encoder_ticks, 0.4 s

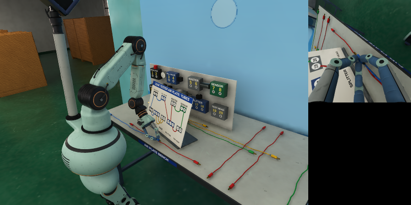R joints -7 47 141 -95 45 18, 266 -140 47, 0 -71 -71, 0 71 -71, 6, tips 0 -12 147, 10 3 145, -10 3 145. Torso joints 318. Base. Camera -376 -929 738, 58 71 -41, 75 -66 -7
1963,2586,3656,964,2564,2256,6,0,-12,147,10,3,145,-10,3,145,318,0,0,2048

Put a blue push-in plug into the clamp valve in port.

1935,2568,3666,968,2566,2235,1,0,-12,147,0,2,140,-1,2,141,318,0,0,2048
